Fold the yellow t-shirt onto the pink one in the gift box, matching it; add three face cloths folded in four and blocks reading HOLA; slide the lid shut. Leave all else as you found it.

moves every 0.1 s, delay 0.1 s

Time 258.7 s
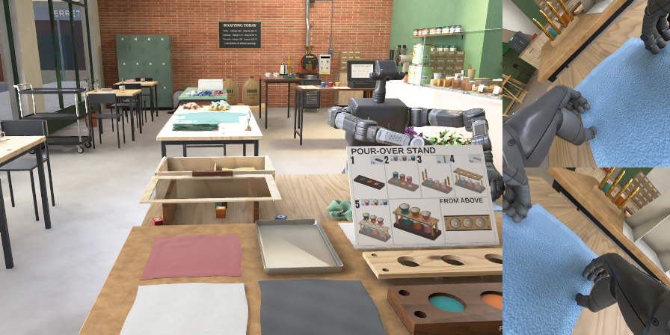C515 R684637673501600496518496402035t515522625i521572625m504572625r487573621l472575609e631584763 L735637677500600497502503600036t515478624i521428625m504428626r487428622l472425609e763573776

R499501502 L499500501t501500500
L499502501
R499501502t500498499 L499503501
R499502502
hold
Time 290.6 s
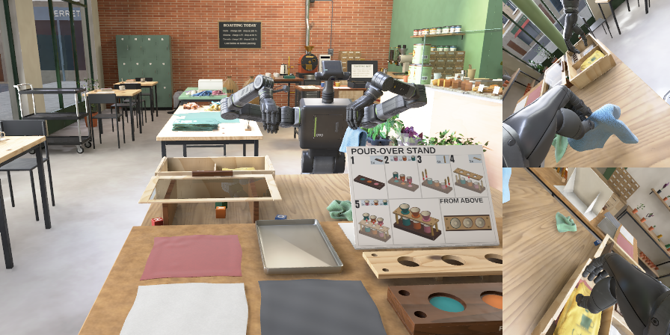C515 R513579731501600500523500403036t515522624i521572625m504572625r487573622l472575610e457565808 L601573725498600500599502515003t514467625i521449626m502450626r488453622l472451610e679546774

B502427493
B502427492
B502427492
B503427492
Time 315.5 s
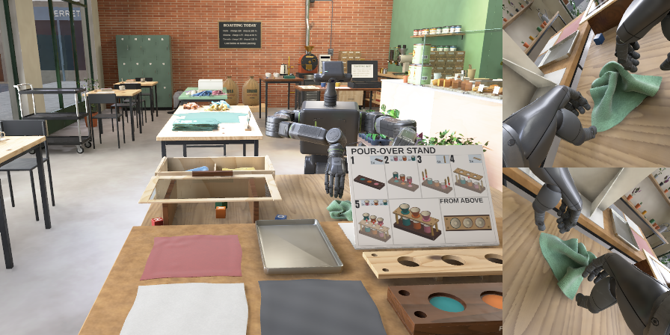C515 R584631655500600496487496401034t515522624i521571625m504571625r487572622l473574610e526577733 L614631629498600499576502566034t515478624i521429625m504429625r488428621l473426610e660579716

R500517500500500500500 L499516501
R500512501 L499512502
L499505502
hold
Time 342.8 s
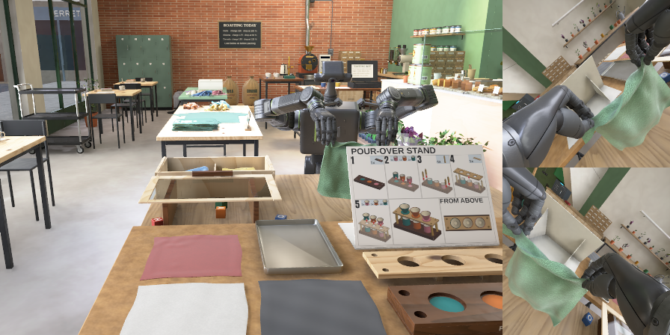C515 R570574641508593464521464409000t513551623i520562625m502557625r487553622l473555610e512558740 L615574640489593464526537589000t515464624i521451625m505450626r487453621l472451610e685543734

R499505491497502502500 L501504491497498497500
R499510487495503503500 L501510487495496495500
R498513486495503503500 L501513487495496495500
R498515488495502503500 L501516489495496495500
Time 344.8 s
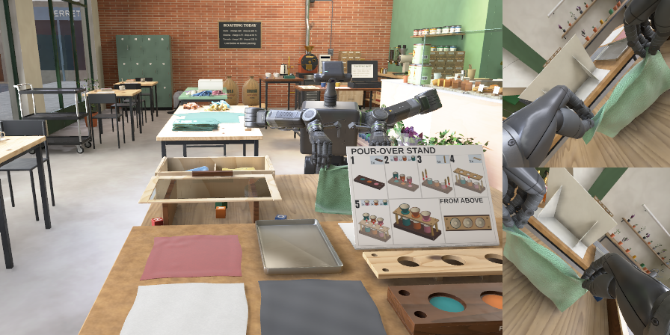C515 R569601658501594467518467407000t513551623i520562625m502557625r487553622l473555610e499568743 L616601657500594467523532592000t515464624i521451625m505450627r487453621l472451610e690548734

R500514519503500500500 L500514520502500500500
R499514519 L500514519503500500500e502501501
R499514519502500500500 L500515519
R499515520502500500500 L499515519502500499500
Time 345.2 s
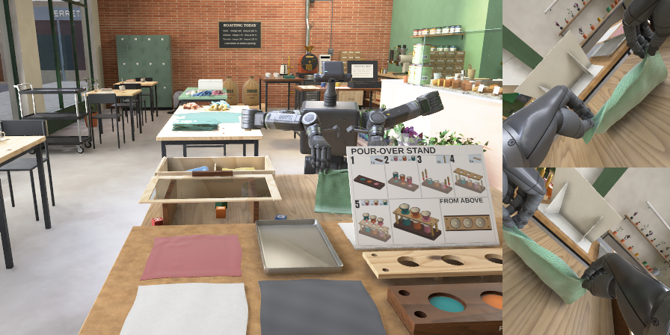C515 R569607665501595469519470407000t513551623i520562625m502557625r487553622l473555610e496570745 L616607665500595470523530593000t515464624i521451625m505450627r487453621l472451610e692549735

R499514520503500500500 L499515520502500500500
R499514520 L500514520502500500500
R500514520502500500500 L500514520502500500500
R500514519502500500500 L500513519502500500500
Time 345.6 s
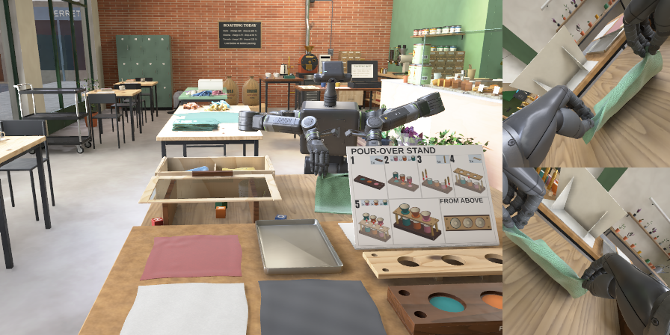C515 R569614673501596472518472406000t513551623i520562626m502557625r487553622l473555610e493572747 L616613672500596472523527593000t515464624i521451625m505450627r487453621l472451610e694551735

R500514519502500500500 L500514519502500500500
R500514519502500500500 L500514520502500500500e500503499
R500514520502500500500 L500514520502500499500
R499514520502500500500 L500514520502500500500
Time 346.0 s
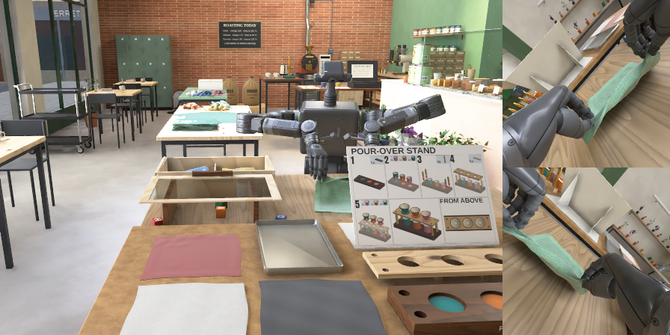C515 R569619680501597474518475405000t513551623i520562626m502557625r487553622l473555610e491574748 L616619679500597474523525594000t515464624i521451625m505450627r487453621l472451610e695553735

R499516520 L500515520502500500500
R499514519502500501500 L500515519502500500500
R500514519 L500514519502500500500
R500513520502500500500 L500514520502500500500
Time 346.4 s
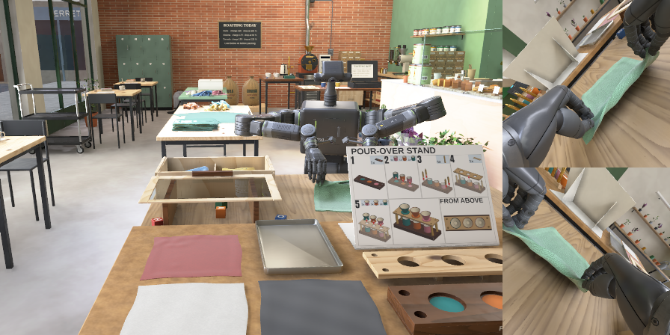C515 R569625687500597477519477404000t513551623i520562626m502557625r487553622l473555610e489577749 L616625687500597477523522595000t515464624i521451625m505450627r487453621l472451610e695556734

R500514520502500500500 L500513520502500500500e499504498
R499512520503500500500e495505503 L500512520502500499500e497502496
R499513520503500500500e496504503 L500512520503500499500e497503497
R499509518502500500500 L499509519503500500500e498505497
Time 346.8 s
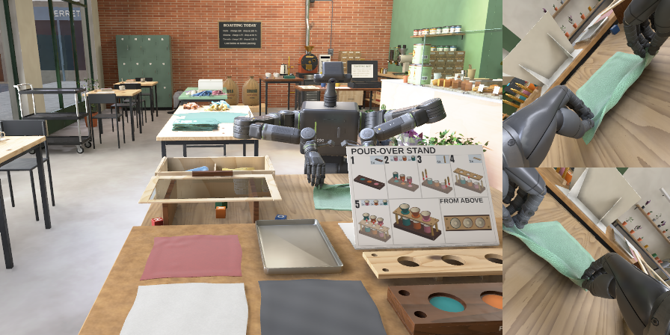C515 R568631695501598480518480404000t513551623i520562626m502557625r487553622l473555610e487580750 L616631694501598480523520595000t515464624i521451625m505450627r487453621l472451610e695557733

R500511517503500500500 L500511518503500500500e499505497
R500507513 L500507513502500500500
R500504509 L500504509
R500502506501500500500 L500502505
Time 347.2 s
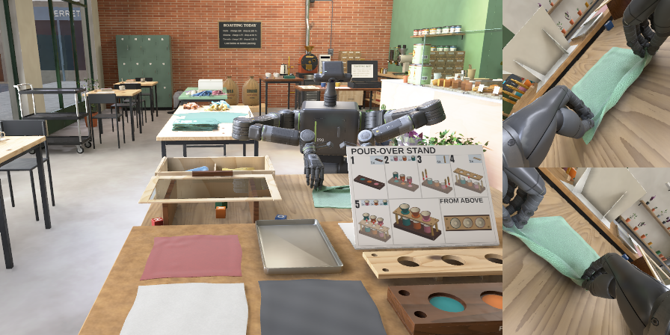C515 R569634700501598482518482403000t513551623i520562626m502557625r487553622l473555610e486582751 L616634700500598482523517596000t515464624i521451625m505450627r487453621l472451610e695559732

R500500503
hold
hold
Rt508535478 Lt505458478m501515492r500499500
Rt506522487i500483493m502493496r500504500l499504500 Lt504469486i498515493m500507495r500494501l499495500
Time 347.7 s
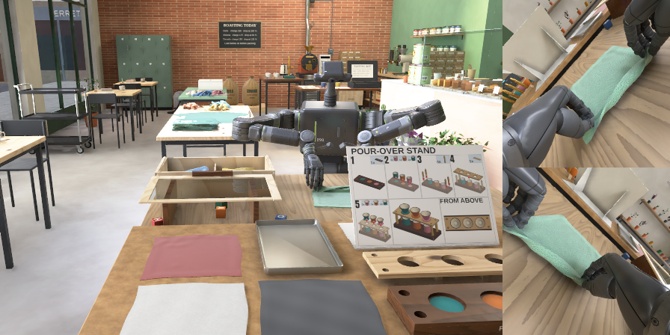C515 R569635701501599483518483403000t513551623i520562626m502557625r487553622l473555610e486582751 L616635700500598483523517596000t515464624i521451625m505450627r487453621l472451610e694559732

Rt503496498i501496498m502503499r500509500l500507500 Lt501492496i500496499m500491499r500489501l498487501
Rt502477501i501505499m502510500r500514500l500513500 Lt500509500i500484500m501483499r500478502l499481500
Rt501473502i499506500m502512501r501509500l500509500 Lt499513500i499482499r500483500l501483500
Rt501474502i499506501m501511501r500508500l501508500 Lt500516501i499482499m500486499
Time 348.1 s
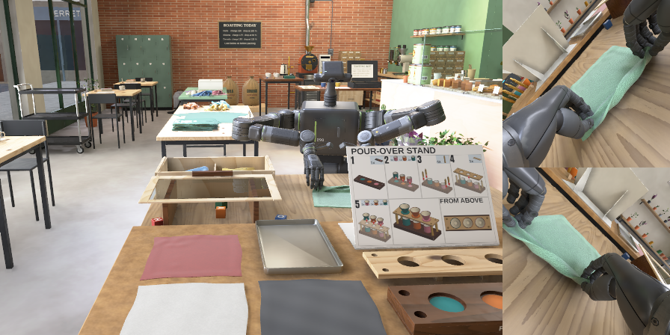C515 R568635701501599483518483403009t515540623i522564625m504563625r487563622l472564610e486582751 L616635700501598483523517596009t515465623i522442625m504439625r487438623l471437610e694559732

Rt500489501i499504501r500504500l500505500 Lt500507501i499492500m500494500l501495499
Rt500498500i499502500 Li500499500m500498500
Rt500503500 Lt500499500
Ri499499499 Li500502500
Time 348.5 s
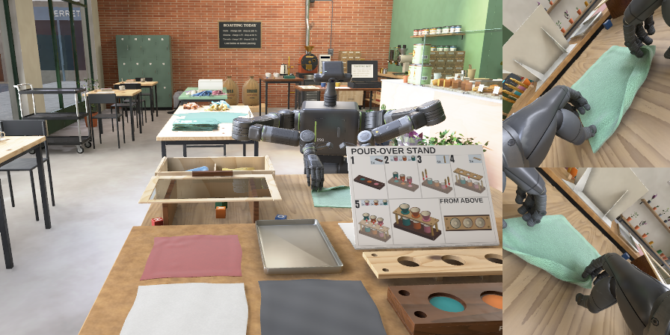C515 R568635701501599483518483403032t515523624i521571626m504570625r487568622l472570610e486582751 L616635700501598483523517596030t515476625i521430625m504431625r487431622l472429609e694559732

hold
Ri500498500m501500500
Ri500497500
hold
Rm500499500
Ri500497500
R500495501t500496500i500502500m500504501r500504500l500504500 L500496502501500500500t500504500i500496500m500496500r500496500l500496500
R500489503502500501500m500506501 L500489503502500500500
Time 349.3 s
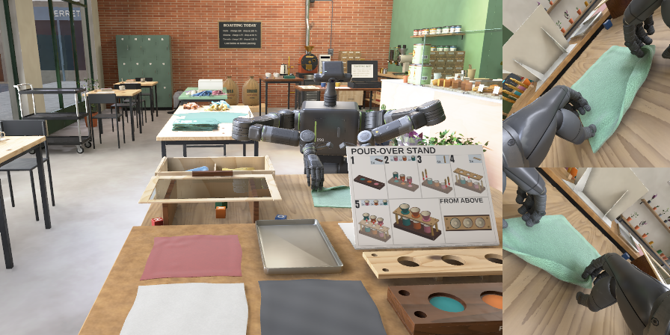C515 R569634701501599483518483403029t515525624i521569626m504569625r487569622l472571610e486581751 L616634700501599483523516596030t515476624i521431625m504431625r487431622l472428609e695559732

R500481503503500501500i500504499 L500481503503500500500t500503500
R500475503505500500500m500504500 L500475502505500500500
R500472501505500500500 L501472500505500500500e507480512
R499471498505500500500 L501471497505500501500
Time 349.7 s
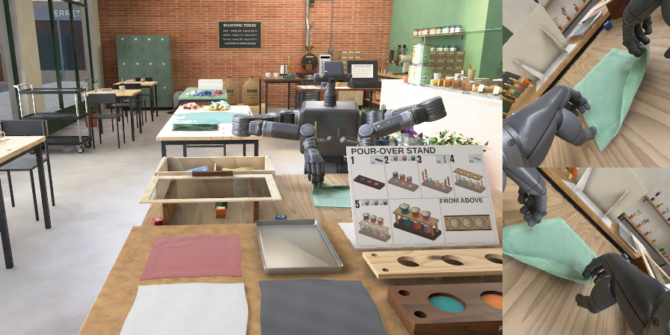C515 R568626702500599489518489402037t515521624i521574625m504574625r487572622l472574610e487575751 L616626701500599489523511597036t515479624i521428625m504427625r487427622l472425609e697554736

R499472492504501500500 L502473492504499501500
R498473486504502500500i499499500 L503474487504498500500
R498476479503502500500m499500500 L504476480504497500500
R497477472502502500500i499498501m500499500 L505476474503496500500
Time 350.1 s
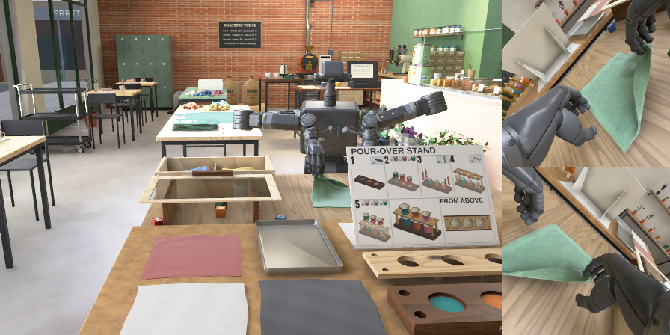C515 R568615695500600495516495401038t515521624i521574625m504574625r487572622l472574610e489569750 L618615695500600495520505598036t515479624i521428625m504427625r487427622l472425609e698549739

R497480468502503500500m500499500 L506480470502495501500e497492502
R497484468501503499500m500499500 L506484469501495500500e495494499
R498488472501503499500 L505488473501496500500
R497491477i500499500m500499500 L503492479501497500500
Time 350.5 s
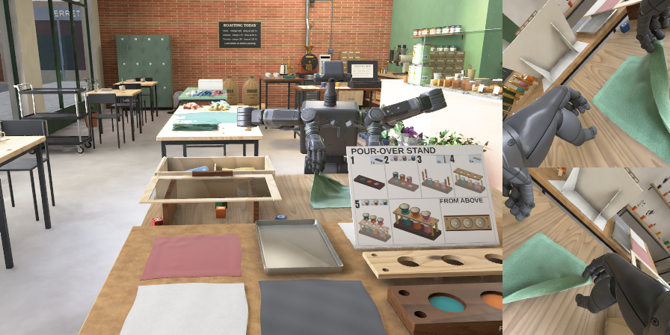C515 R567610684500600497513497401036t515521624i520572626m504573625r487572622l472574610e493567747 L620610684500600497515503599036t515479624i521428625m504427625r487427622l472425609e697547739

R498494485 L502494487
R499497494499501500500
Ri500499499 L500498500
hold
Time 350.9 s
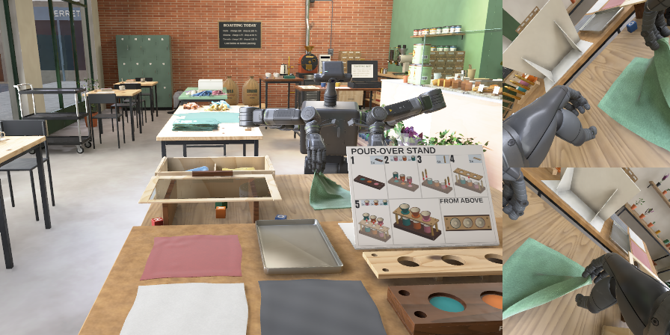C515 R567609680500600497511497401036t515521624i521571626m504572625r487572622l472574610e495567746 L620609681499600498513502599036t515479624i521428625m504427625r487427622l472425609e696547739

Ri501500499m501500499
hold
Rm501500500
Ri500501500
hold
Ri499501501
Ri499501501
Ri499501501m500499500
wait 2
R498500502i500501500
R495502505500499500500
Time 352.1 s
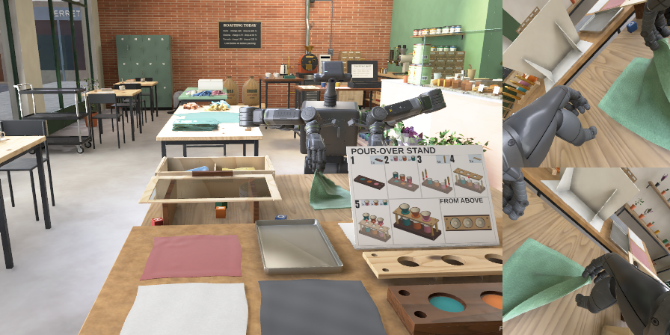C515 R567609680500600496511496401036t515521624i521572626m504573626r487572622l472574610e495567746 L620609681499600498513502599036t515479624i521428625m504427625r487427622l472425609e696547739

R492504508499498500500m500498500
R489507511499498500500
R488509513499498500500
R487510514499498500500m500499499
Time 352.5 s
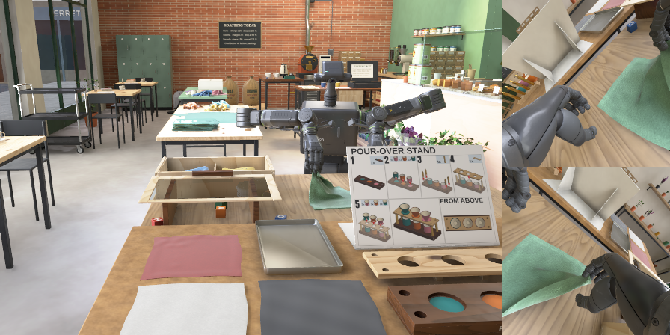C515 R562612684500600495514495401036t515521624i521572626m504572626r487572622l472574610e490569749 L620609681499600498513502599036t515479624i521428625m504427625r487427622l472425609e696547739

R487511514499498500500
R486511514499498500500
R487512514499498500500
R487512514499498500500
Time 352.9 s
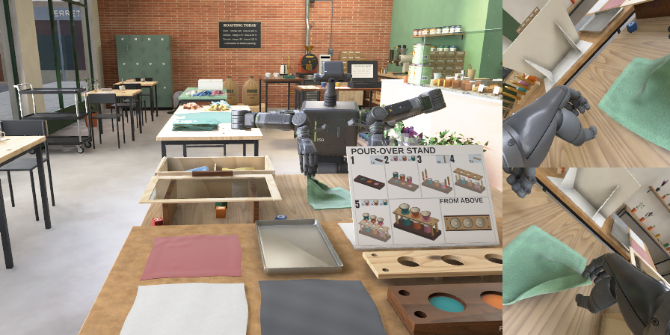C515 R558616689501600494517494402036t515521624i521572626m504572625r487572622l472574610e483572754 L620609681499600498513502599036t515479624i521428625m504427625r487427622l472425609e696547739

R488512515499498499500
R488512514499498499500i500501499
R489513514499498500500
R489514514498498500500
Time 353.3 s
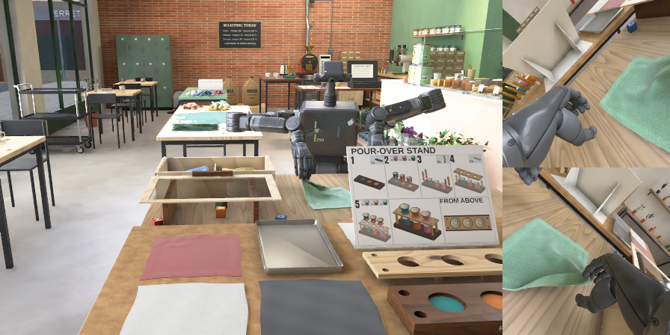C515 R553622694501600492519492402036t515521624i521573625m504572625r487572622l472574610e478575760 L620609681499600498513502599036t515479624i521428625m504427625r487427622l472425609e696547739

R489514514
R489515514499499500500
R490514513499499500500i500501501e489505514
R490515514499499500500
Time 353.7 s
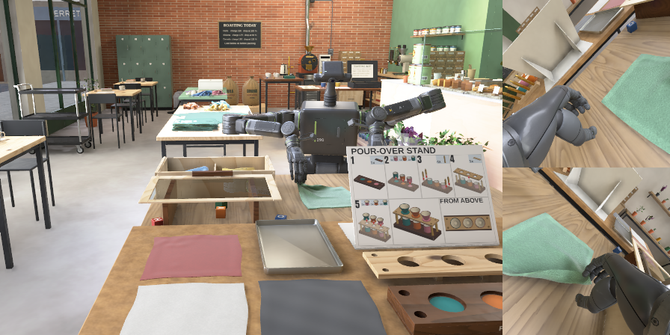C515 R548628700502600490521490403036t515521624i521573625m504572625r487572622l472574610e473578766 L620609681499600498513502599036t515479624i521428625m504427625r487427622l472425609e696547738

R492513513499499500500i499500501
R493512512
R495509509m500500501
R497508508
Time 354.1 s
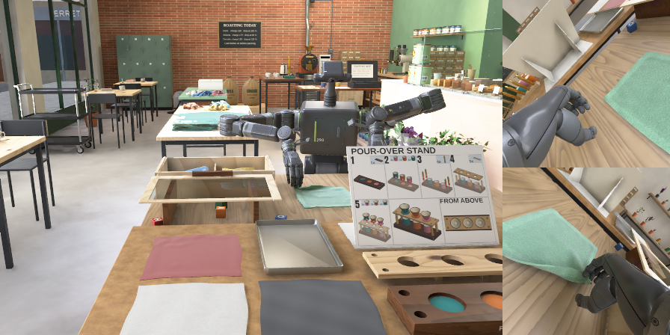C515 R546633704502599490522489403036t515521624i521573626m504572625r487572622l472574610e470581770 L620609681499600498513502599036t515479624i521428625m504427625r487427622l472425609e696547738

R499504505i500499500
R500501503
hold
Ri500499499
Rm500501500
Ri500510500
Ri500518500
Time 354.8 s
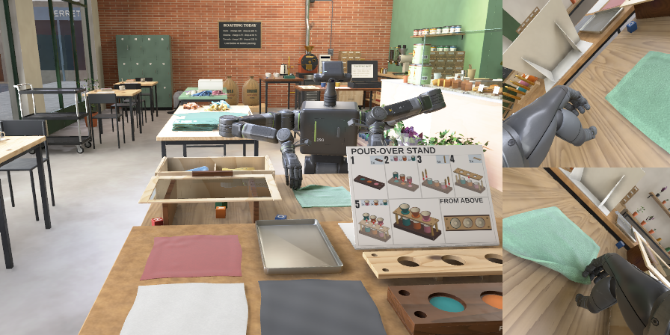C515 R546634704502599490522490403036t515521624i521573625m504572626r487572622l472574610e469582771 L620609681499600498513502599036t515479624i521428625m504427625r487427622l472425609e696547738

Ri500513501
Ri499508501
Ri499504501
Ri500505500
R500499501i500506500
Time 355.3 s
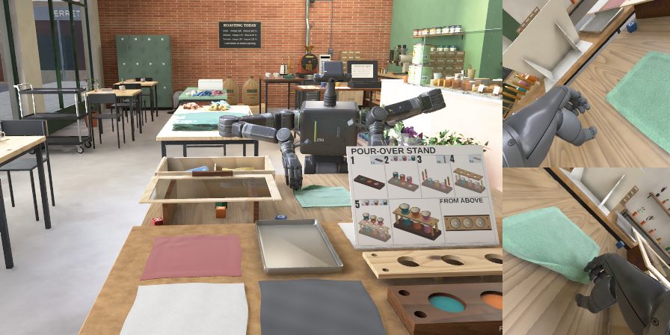C515 R546634704502599490522490403045t515521624i520590627m504573626r487572622l472574610e469582771 L620609681499600498513502599036t515479624i521428625m504427625r487427622l472425609e696547738

Ri500506500
Ri500505500
Ri500506499
Ri501507498
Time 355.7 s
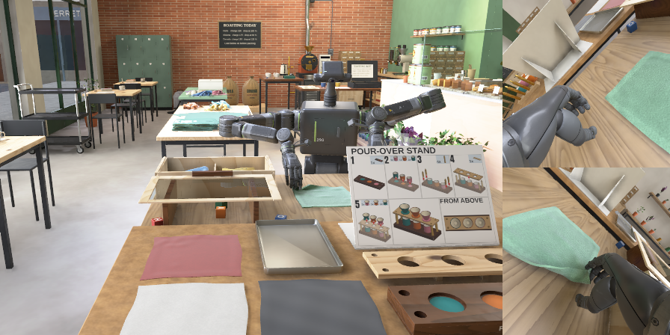C515 R546634704502599490522490403049t515521624i520598626m504573626r487572622l472574610e469582771 L620609681499600498513502599036t515479624i521428625m504427625r487427622l472425609e696547738

Ri501507498
hold
hold
hold
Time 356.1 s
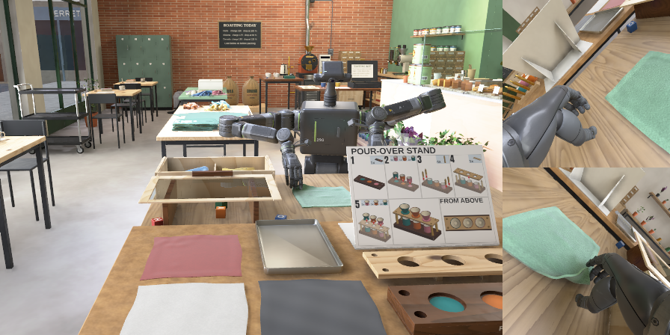C515 R546634704502599490522490403053t515521624i521604624m504573626r487572622l472574610e469582771 L620609681499600498513502599036t515479624i521428625m504427625r487427622l472425609e696547738

Ri500501500
hold
Rt500499500i500499500r500501500l500502500 Lt500501500i500499500r500499500l500499500
R500496503i500490501 L500499501499498500500m500499500
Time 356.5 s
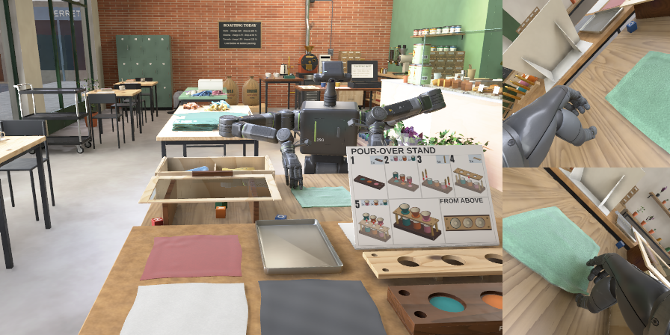C515 R546634704502599490522490403053t515521624i521605624m504573626r487573622l472575610e469582771 L620609681499600498513502599036t515479624i521428625m504427625r487427622l472425609e696547738

R499491507i500488501 L499500502499496500500
R499482508501500500500i500486500 L497500504499494500500
R499475507503500500500i500488500 L494500506500493500500
R502470500504499500500i500488500 L492501507500493500500
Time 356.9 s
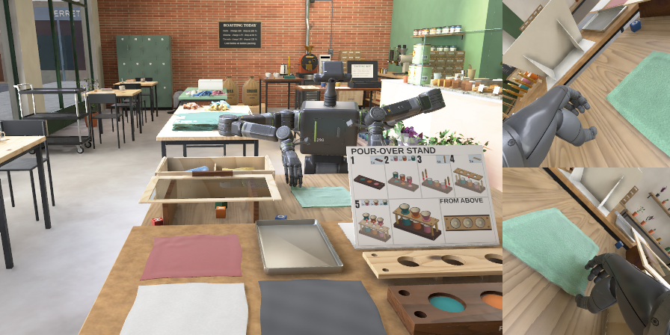C515 R545630706502600491522490403046t515520624i521591625m504573626r487573622l472576610e469579772 L620609682500600497508503600038t515479624i521427625m504427625r487427622l472425609e694546737

R506466491504498501500i500487500 L490501507500494500500
R509469484504497501500i500488500 L490502508500494500500
R510475481502497501500t500509499i500498500m500498499 L490501508500495500500
R510484479501497500500t500501500i500499500m500500499 L492502508500495500500e487493496
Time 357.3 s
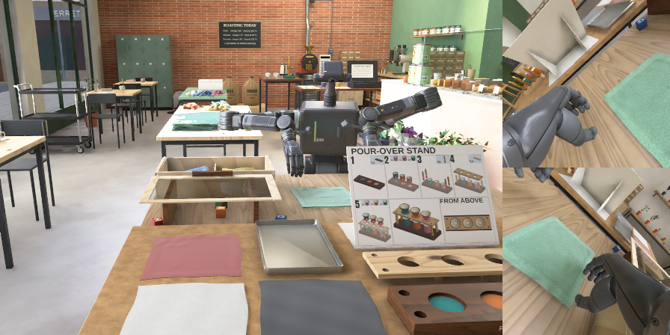C515 R548617702501600496525496403037t515521624i521575625m504573626r487573622l472576610e472573767 L615610684500600497498503600038t515479624i521427625m504427625r487427622l472425609e689545735

R511488477500497500500t500502500i500498500 L492501508500496500500
R513490473500497500500t500496500 L493502508500496500500
R514491469500497500500t500497500 L493503508500496500500
R514493468e520495478 L494503507500496500500
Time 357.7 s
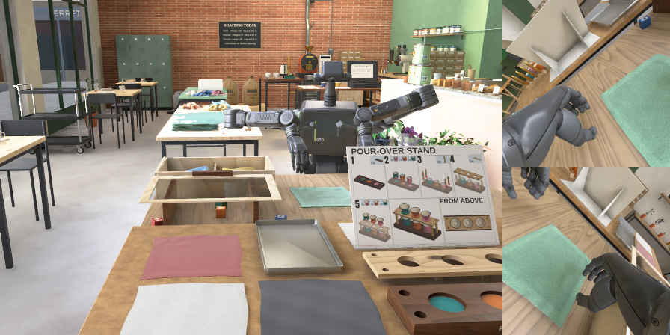C515 R553614691501600497529497404037t515522624i521574625m504573625r487573622l472576610e479571759 L612611687500600497492503600038t515479624i521427625m504427625r487427622l472425609e685543734

R513495469499498500500e520495480 L495502506500497500500
R512497474499498500500 L497501506500498500500
R509497481 L498500505500498500500
R505499489 L499500503
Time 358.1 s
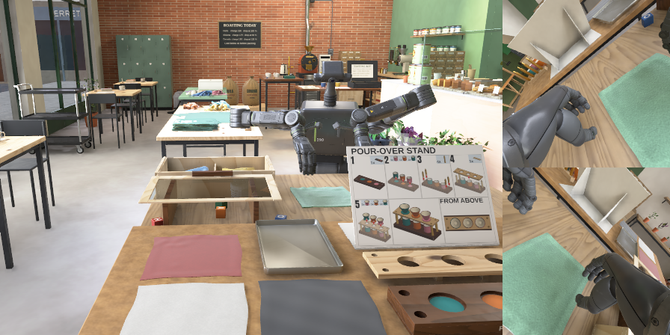C515 R557613680501600497532497405037t515521624i521574625m504573625r487573622l472576610e486569753 L611612689500600497489503599038t515479624i521427625m504427625r487427622l472425609e682542733

hold
R501499500
hold
hold
L500499501
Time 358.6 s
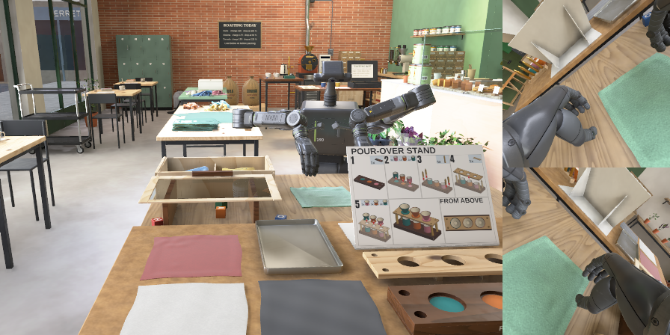C515 R558612679501600497532497405037t515521624i521574625m504573625r487573622l472576610e487570752 L610612689500600497488503599038t515479624i521427625m504427625r487427622l472425609e682542733

hold
R497501501 L497502501500501500500
R493505502500502500500 L493505500500502500500
R489512504500504500500 L487511499500504500500
R486517505500505500500 L483516498500506500500
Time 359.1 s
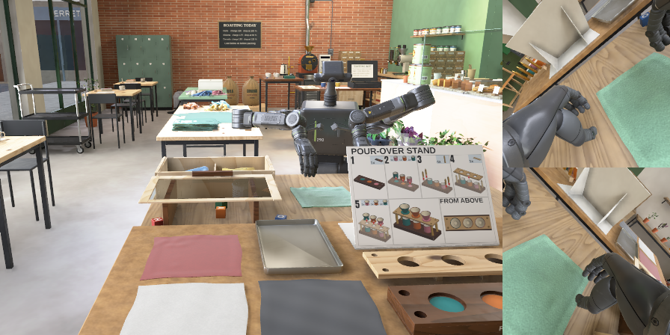C515 R555616680501600497528497404037t515521624i521574625m504573625r487573622l472576610e485571753 L607616689500600497492503600038t515479624i521427625m504427625r487427622l472424609e680543731

R485522506500505500500 L482521497500506500500
R486524505500505500500 L483525498500505500500
R489526504500504500500 L487527498500504500500e484512489
R492528503 L492528500
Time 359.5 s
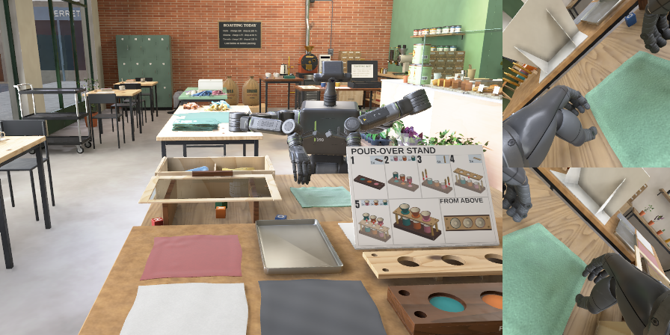C515 R550626681501600497523497403037t515521624i521574625m504573625r487573622l472576610e482575756 L601626687501600498499502600038t515479624i521427625m504427625r487427622l472424609e674548726

R496527502 L496526500
R498526501 L498525501
R500520501 L499520500
R500515501 L500516501
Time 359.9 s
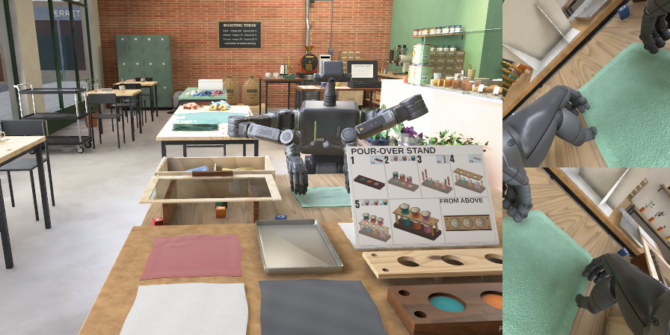C515 R549635681501600497522497403037t515521624i521574625m504573625r487573622l472576610e481580756 L600635687501600498499502600038t515479624i521427625m504427625r487427622l472424609e671554723

R500508501 L501509501
R500503501
hold
L500499501
hold
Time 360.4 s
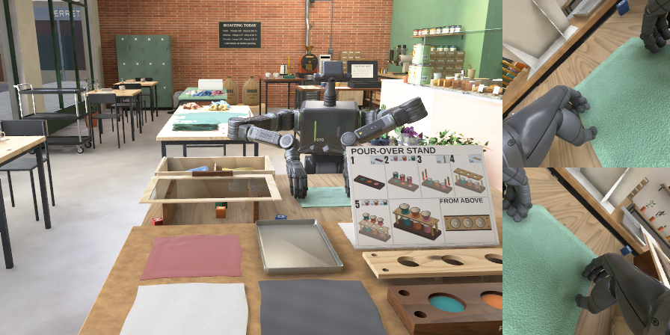C515 R549637681501600497523497403037t515521624i521574625m504573625r487573622l472576610e481582756 L600637687500600498499502600038t515479624i521427625m504427625r487427622l472424609e671555722

hold
hold
L501499501
L501499500t500501500
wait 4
R501501500 L501501501t500500501
R501502500 L501502501
R501503501 L501503501
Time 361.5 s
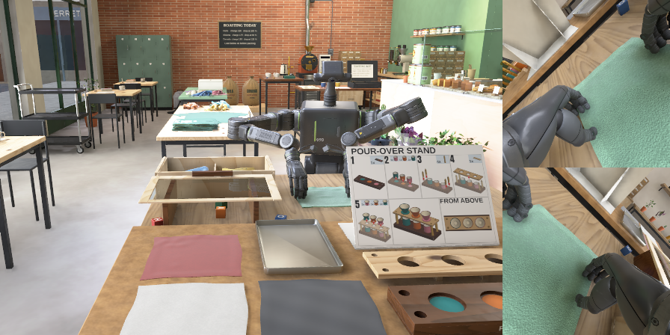C515 R549638681501600497523497403038t515520624i521574625m504573625r487573622l472576610e481582756 L600637687500600498499502600038t515480625i521427625m504427625r487427622l472424609e671556722

R500503501
hold
hold
Rm500501501
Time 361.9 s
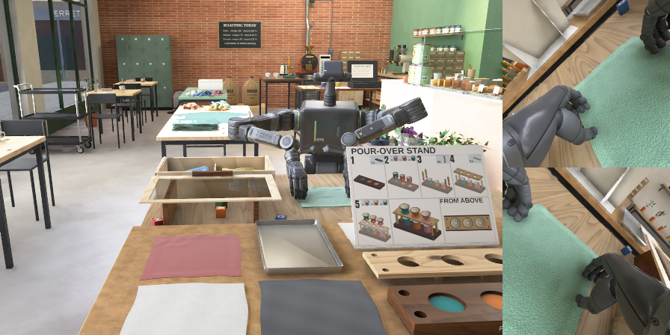C515 R549638681501600497523497403038t515520624i521574625m504573625r487573622l472576610e481582756 L600638687500600498499502600038t515480624i521427625m504427625r487427622l472424609e671556722

Rt501500501 Lt500501499
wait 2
Ri500499500m500499500r500499500l500501500 Lr500501500l500501500
Rt500506500i500495500m500495500r500494500l500497500 L501502501t500496500i500504500m500505500r500506500l500506500
hold
Ri500495500m500495500r500494500 Lr500506500l500506500
Rt500507500i500495500m500495500r500494500l500496500 L501503501t500496500i500504500m500505500r500506500l501505500
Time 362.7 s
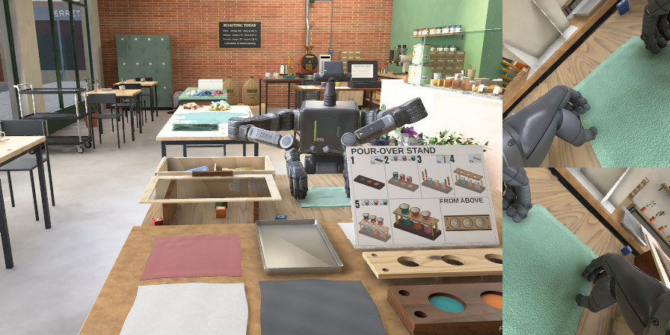C515 R549638681501600497523497403030t514523625i521569625m504569625r487568622l472573610e481582756 L600638687500600498499502600033t515478624i521430625m504431625r487432622l472430609e671556722

Ri500495500m500495500r500494500l500496500 Li500504500r500506500l501505500
R500502501t501507500i500495500m500495500r500494500l500496500 L501502501t500496500m500505500r500506500l500505500
Rt501507499i500495500m500495500r500494500l501494500 Lt500496500i500504500m500505500r500506500l500505500
Rt501508499i500495500m500495500r500494500l501494500 Lt500495500i500504500r500506500l500505500
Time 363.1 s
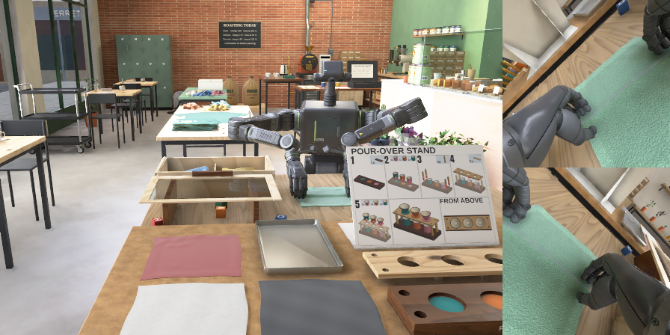C515 R549638681501600497523497403019t514529625i521563626m504563626r487560622l472568610e481582756 L600638687500600498499502600026t515476624i521434625m504436625r487440622l472436609e671556722

R500503500i500494500m500494500r500494500l500494499 Lt500495500i500504500m500505500r500506500l500505500
Rt500505500i500494500m500494500r500494500l500494500 Lt500495500i500504500m500505500r500506500l500505500
Rt500504500i500494500m500494500r500494500l500494500 Lt500494500i500504500m500505500r500506499l500505500
Rt500505500i500494500m500494500r500494500l500495500 Lt501494500i500504500m500505500r500506499l500505500
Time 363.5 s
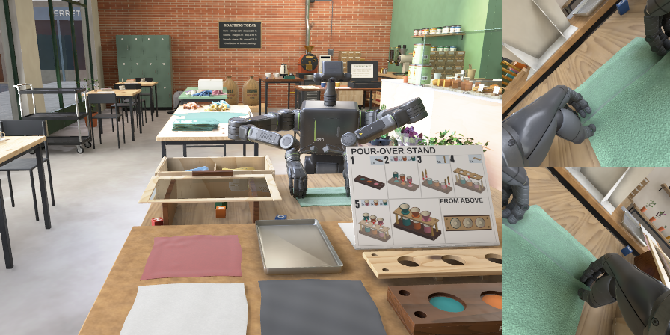C515 R549638681501600497523496403009t515534625i521558626m504557626r487554622l472562609e481582756 L600638687500600498499502600018t514473624i521438625m504441625r487446622l472442609e671556722

Rt500506500i500493500m500494500r500494499l500494500 Lt501494500i500504500m500505500r500506500l500505500
Rt500507499i500493499m500494499l500494500 Lt501494500i500504500m500505500l500505500
Rt500503499i500492498m500493499l500494500 Lt500494500i500504500m500505500l500505500
Rt501514496i499491497m501495498l500493500 Lt500493500i500504500m500505500
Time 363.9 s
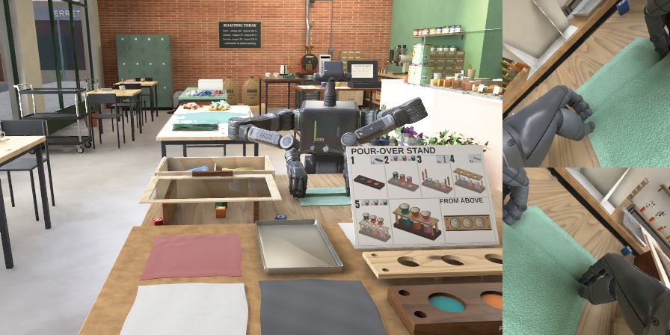C515 R549638681501600496523496403002t515535626i522553626m504552626r487548621l472554610e481582756 L600638687500600497499503600008t515468625i521443625m504446625r487452622l472448609e671556722

Rt503530488i498483493m501492496 Lt500493499i500504500m500505499
Rt506543477i497477488m501489493 L501503501500500500500t500496499i500505500m500506499
Rt506545474i495476487m501488493 Li500506500m500506499
Rt506544474i493478488m502487493 L501502501i500507499
